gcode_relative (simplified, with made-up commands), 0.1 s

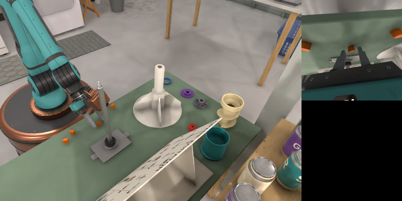R 588 -97 27, 57 -2 -82, 4 100 0, 37. Base. Camera 1092 -475 724, -39 61 -69, 84 55 2

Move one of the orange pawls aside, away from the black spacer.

G4 P0
